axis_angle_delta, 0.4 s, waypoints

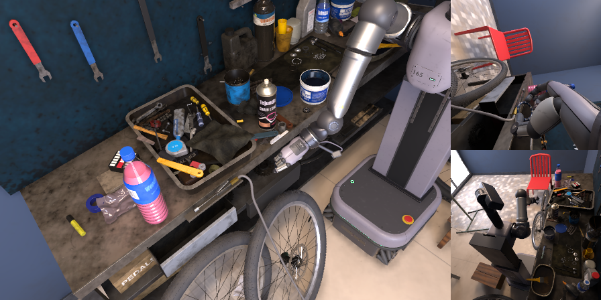R 621 -132 864, 27 -44 -86, 96 10 25, 17, tips 14 18 91, 14 58 92, 5 38 52, -9 37 47. Camera 1097 304 1683, -37 -55 -74, -76 64 -10

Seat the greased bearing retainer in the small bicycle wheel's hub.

position: -2.8 10.0 -13.0; rotation: -0.79 0.19 0.58 28.1; gripper: 0.2; thumb: 0.0 0.4 -0.2; index: 0.1 -0.6 -0.2; middle: 0.0 0.0 0.1; ring: 0.0 0.0 0.0
